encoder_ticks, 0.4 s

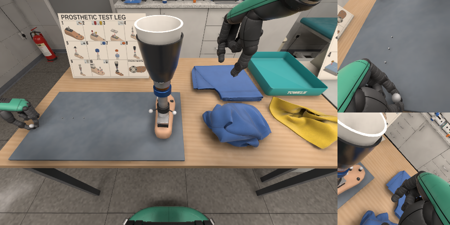R joints 123 61 -83 130 -92 83 -125, 418 -129 1106, -1 0 -100, 97 26 -1, 24, tips 15 20 124, 15 74 125, 6 44 74, -10 40 66, -22 39 59. L joints 80 72 -88 49 134 -84 -88, 443 531 825, -19 -10 -98, -49 87 1, 2, tips 15 -34 124, 16 -58 126, 7 -44 70, -10 -40 62, -21 -39 56. Torso joints 221. Base. Head 0 42. Camera 148 0 1266, 63 0 -77, 0 -100 0
3447,2747,1109,3523,997,2995,630,24,15,20,124,15,74,125,6,44,74,-10,40,66,-22,39,59,2957,2870,1045,2603,3575,1092,1046,2,15,-34,124,16,-58,126,7,-44,70,-10,-40,62,-21,-39,56,221,0,0,2048,2048,2525

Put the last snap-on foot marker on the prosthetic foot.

3447,2747,1109,3523,997,2995,630,25,15,19,124,14,74,126,6,43,73,-10,41,65,-21,39,59,2962,2875,1047,2611,3570,1090,1053,0,15,-41,122,17,-51,123,7,-44,66,-10,-41,58,-21,-40,53,221,0,0,2048,2048,2525
